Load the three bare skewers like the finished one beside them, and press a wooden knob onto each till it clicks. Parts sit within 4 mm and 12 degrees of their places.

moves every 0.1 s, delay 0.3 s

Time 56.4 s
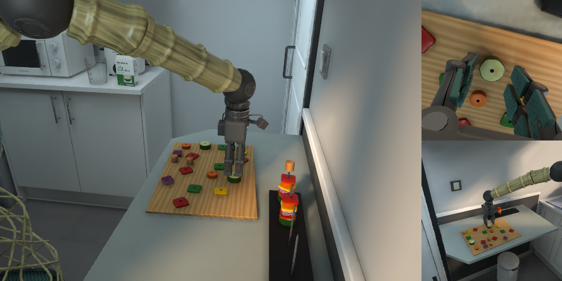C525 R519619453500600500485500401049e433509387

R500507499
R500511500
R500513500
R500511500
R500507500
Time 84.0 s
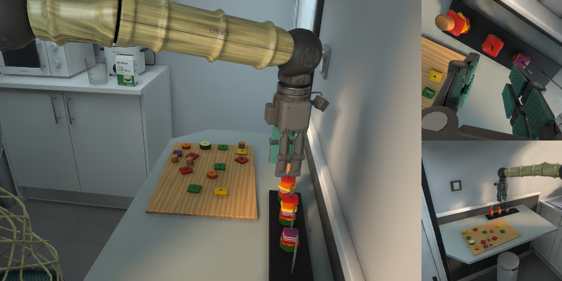C525 R541589405500600500512500401045e427510372

R493509546501482500500e507502517
R493510545500482500500e508503518
R493511545500481500500e509505518
R493513544501481500500
R494514543501482500500
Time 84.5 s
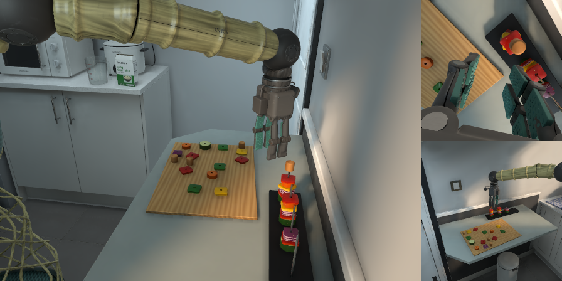C525 R537592430500600500546500411045e431510380

R494515543500482500500
R493516544500482500500e509510522
R493516544501482499500e509511520
R494517542501482499500e508511521
R493518541500481500500e509513524
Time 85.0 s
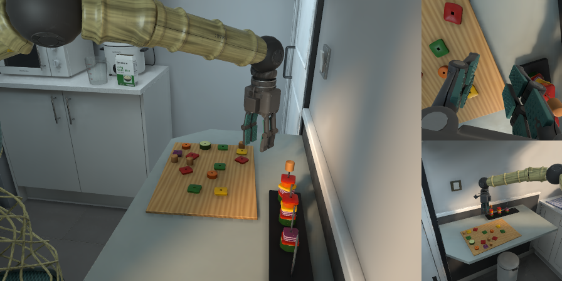C525 R534600454500600500574500433045e436513392

R493519542500481500500
R494520542500482500500
R494520540500484500500
R494519538501486499500
R495515529501491499500e505512517
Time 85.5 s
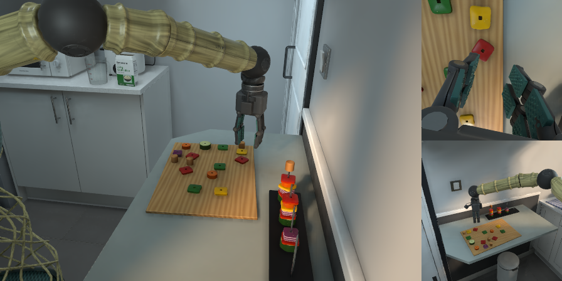C525 R530610478500600500593500463045e440519405

R497510518
R499504507
R499501502500500500500
hold
hold
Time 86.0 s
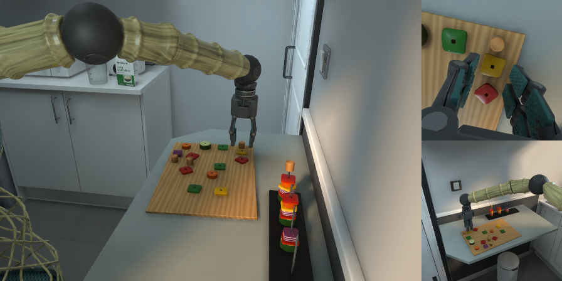C525 R527619495500600500599500483045e443525417

R501503500
R501508499
R501513499
R500515500
R500513501
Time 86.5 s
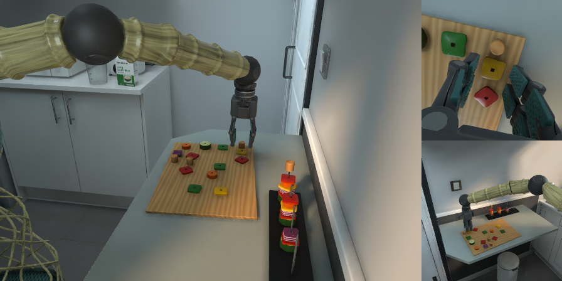C525 R527619495500600500599500483045e443526418

R500509500
R499504500
R499501500
hold
R500500500500500500486
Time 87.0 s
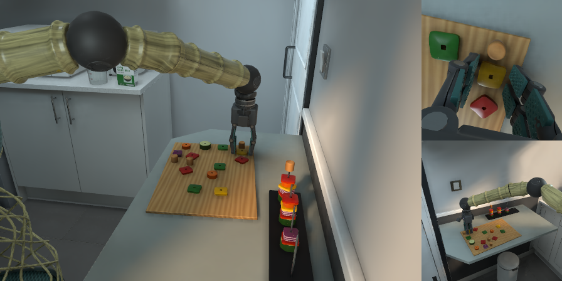C525 R528626495500600500599500483045e444529419

hold
hold
hold
hold
hold
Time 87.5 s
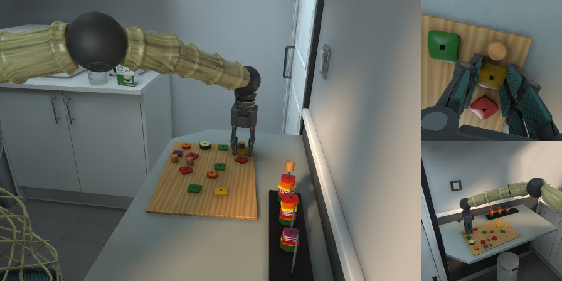C525 R528627495500600500599500483034e444529418

R500493500
R500485500e499495497
R500472496500502500500e496487492
R501464489500505500500e495481489
R504461479500510500500e494480483
R506466469500515500500
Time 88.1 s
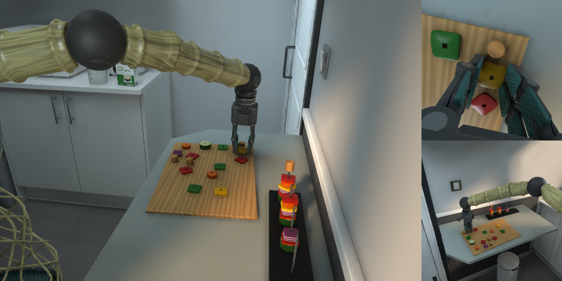C525 R528624495500600500599500483033e444528418

R508472462500518500500
R508477459500518501500
R507482459500518501500
R508484458500518500500e493492475
R508487457499518500500e493495475
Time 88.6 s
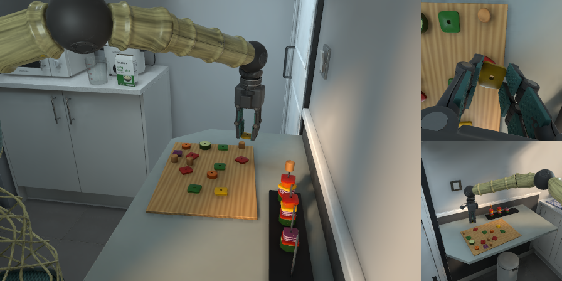C525 R530605482501600500592499462033e440517408

R508488456499518500500e493494478
R509490456500518500500e493495479
R508491456500519500500e494497480
R508492456500518501500e494498481
R508494455499518501500e494500482
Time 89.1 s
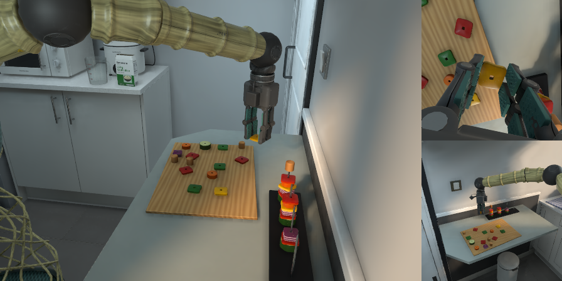C525 R535597458500600500574500433033e436513395

R508496456499518500500
R509497456499518500500
R509497455500518500500
R508498455500519500500e496504484
R508500454499518500500e496506485
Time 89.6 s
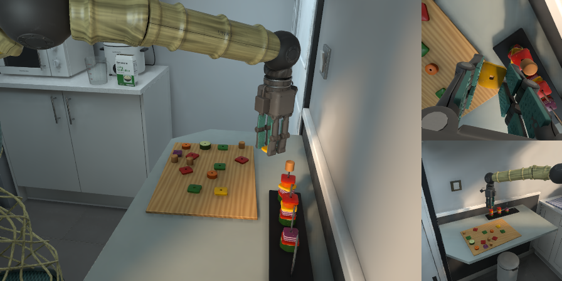C525 R540594433500600500546500411033e433512384

R508501455499518500500e497507488
R509502456500518500500e498509489
R509502456500518500500
R508503457499516500500
R507504459499513500500
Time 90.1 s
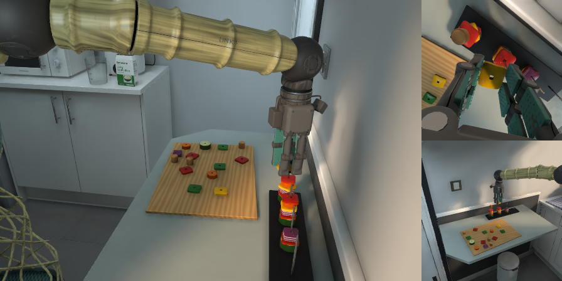C525 R545593408500600500513500401033e431515376

R505503469499508499500
R503502481499504499500
R501500493500501500500
R500499500
hold
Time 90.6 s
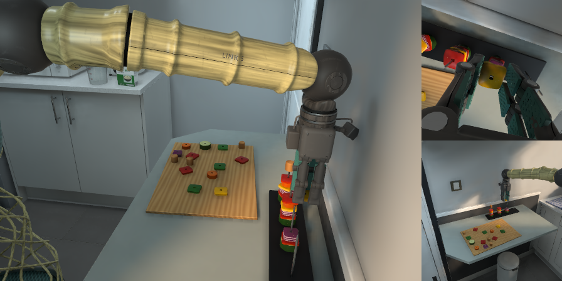C525 R550595385500600500486500401033e431519372

hold
R495499501
R491500502
R488500502e491494486
R487500502
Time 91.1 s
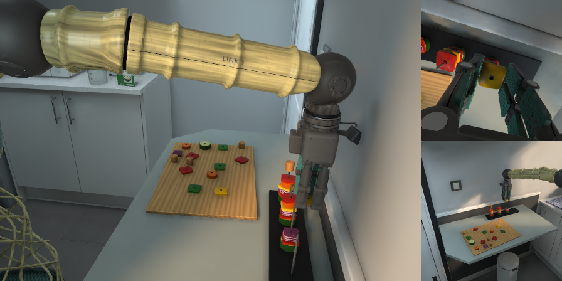C525 R550596383500600500485500401033e431520372

R491502501
R495504502
R498506502
R499507501
R499510500
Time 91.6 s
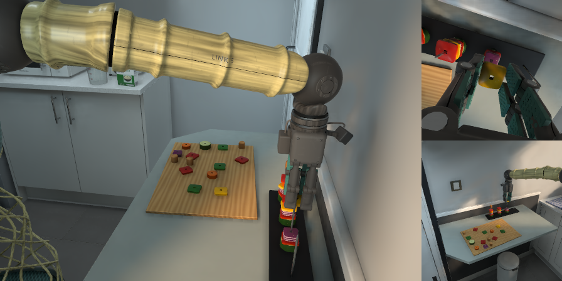C525 R545596384500600500485500401033e428517366

R499515500
R500524500
R500530501
R499526501e503513498
R499517500
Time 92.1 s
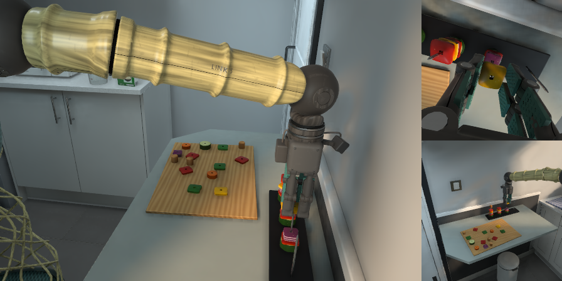C525 R544602384500600500485500401033e428519366

R499509500
R499505501
R500503501
hold
hold
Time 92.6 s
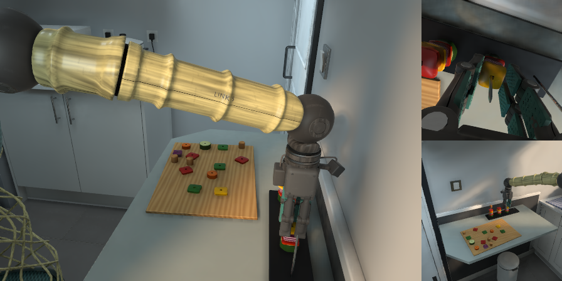C525 R544614384500600501485500401033e430524366

R499498501
R499498501500500500512
hold
hold
hold
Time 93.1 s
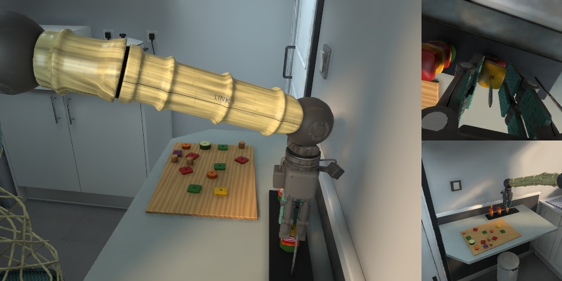C525 R544615384500600500485500401033e430525366

hold
hold
R499493501
R499484501
R499469501
R498459504499500500493
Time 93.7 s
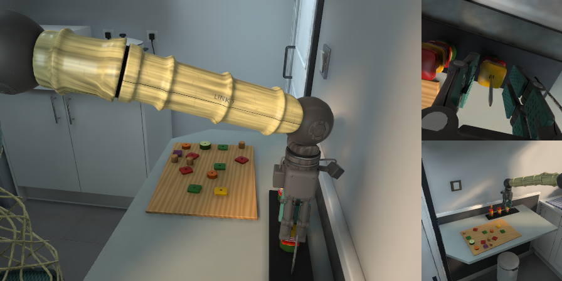C525 R544615384500600500485500401045e430525366

R494456511e491479498
R488461520500500500500
R482473531
R477485541
R475497545e493483500
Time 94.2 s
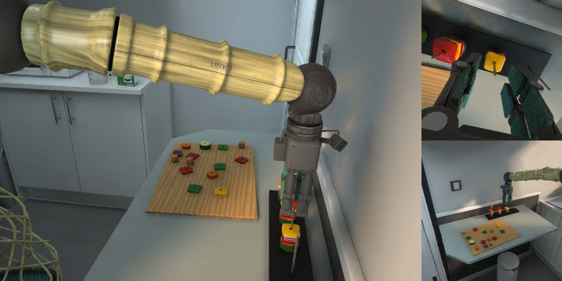C525 R544600385500600500485500401041e427516366

R474504547e495487501
R474511546e497490504
R474516545e500493506
R475518545e502495508
R475520545e504495511
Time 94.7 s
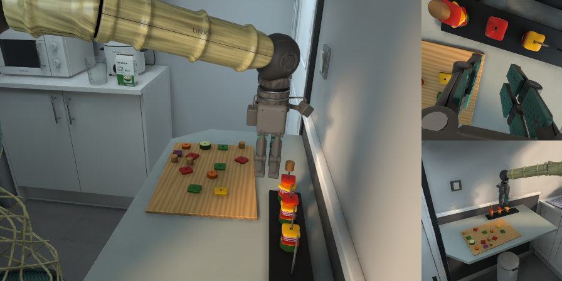C525 R531592408501600500485500401038e422505365

R475522544e505497513
R476523543e507499515
R477525541e508500516
R477525540e509501518
R477525539e509502519
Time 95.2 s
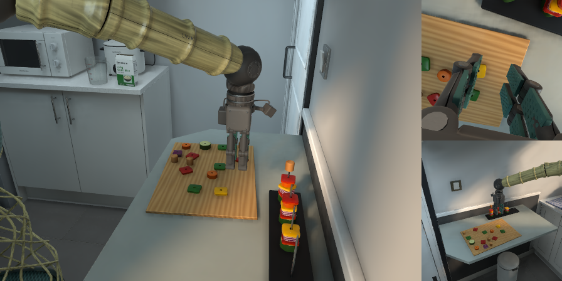C525 R517602432500600500485500401038e423501370

R481522534500500500500e508502518
R486517525e507503514
R491511515
R496504506
hold
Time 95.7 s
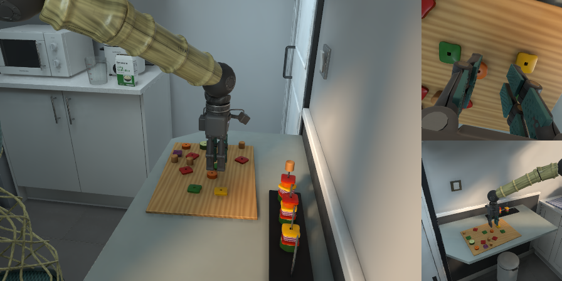C525 R506615451500600500485500401038e427501381

hold
R500503500
R499508500
R499512500
R500514501
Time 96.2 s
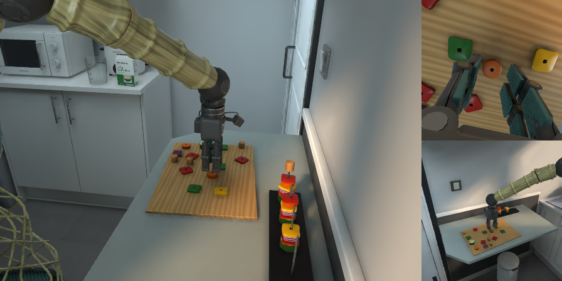C525 R503619457500600500485500401038e428502383

R500513500
R500510500
hold
hold
R499499501500500500487
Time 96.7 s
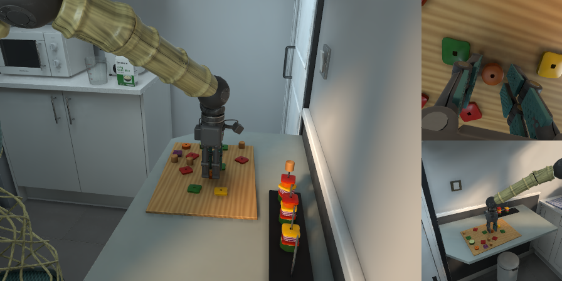C525 R503625457500600500485500401038e430505384

hold
hold
hold
hold
hold
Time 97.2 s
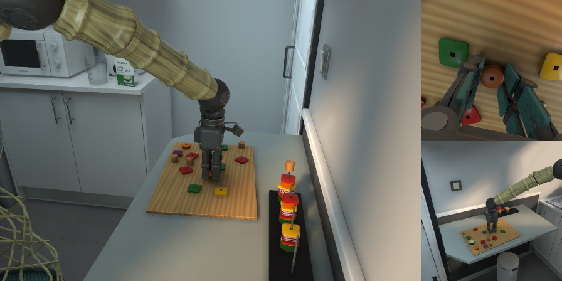C525 R502626457500600500485500401029e430505385

R500492500
R500483499e496495495
R502471496e493491491
R506463490e490487489
R514462479e489490485
R520468469e491496482
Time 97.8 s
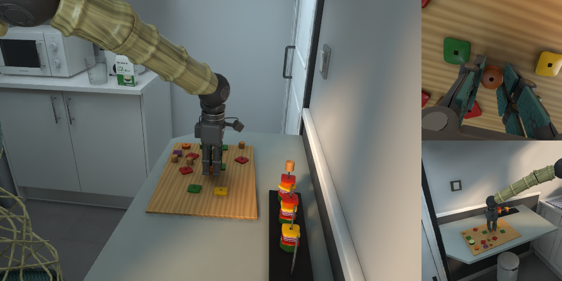C525 R503621456500600500485500401027e429504383

R525475460e493501481
R528481457e495505484
R528485455e497508485
R528488456e499509488
R529490454e500511490
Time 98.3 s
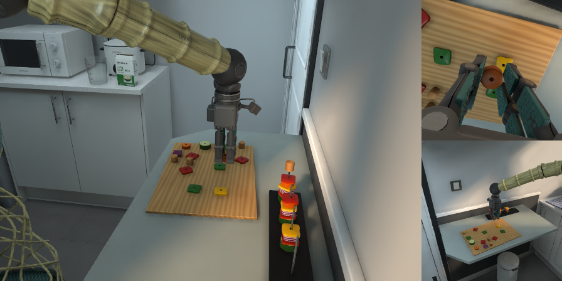C525 R511605443500600500485500401027e424500375

R529492454e502512493
R529494455e503513495
R529495455e505515497
R529495454e507516500
R529495454e508517503
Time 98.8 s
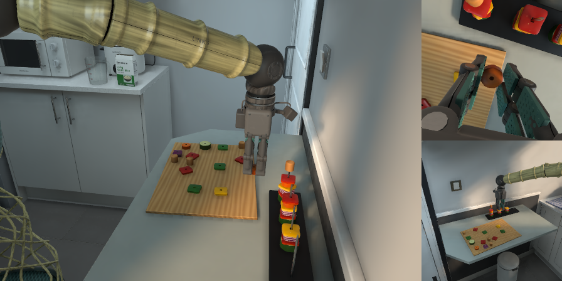C525 R529598415499600500485500401027e424506368

R528496457e510519506
R526497461
R519498472
R511499484
R505499493
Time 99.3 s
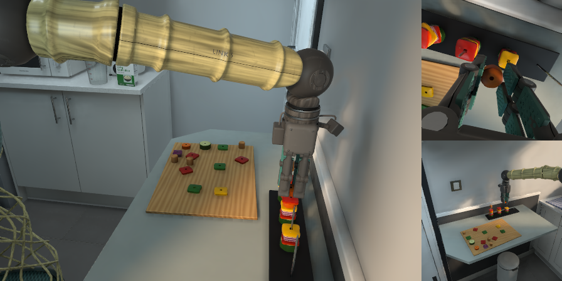C525 R543596392499600501485500401027e428515369

hold
hold
hold
R496499502
R492500502
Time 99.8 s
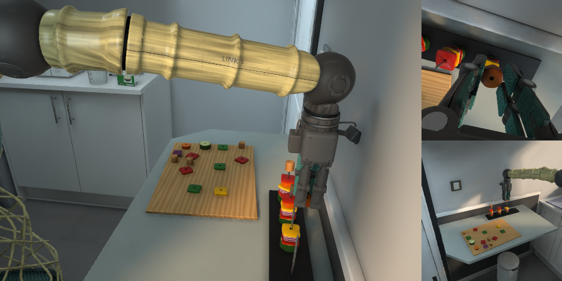C525 R550595383500600500485500401027e431520372

R489500502
R488501502
R492502502
R495504502
R498506501
